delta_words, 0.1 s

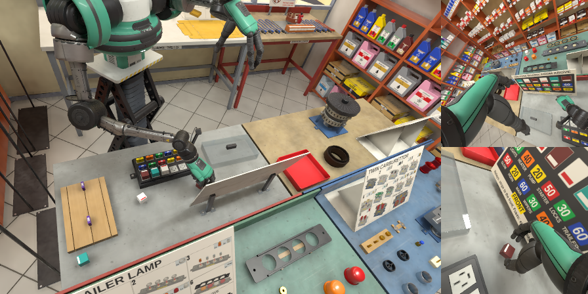R 78 818 534, 0 100 0, 90 0 -43, 48, tips 15 15 125, 24 78 125, 6 78 125, -10 41 66, -22 39 60. L 102 317 631, 0 100 0, -87 0 49, 96, tips 15 12 123, 21 -106 124, 4 -106 125, -13 -107 122, -28 -104 102. Base. Camera 871, 14 74 66, 98 -19 0

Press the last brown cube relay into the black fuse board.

R away 1 cw 24t500500500i500500500m500500500r500500499l500501500 L right 0 B500500500
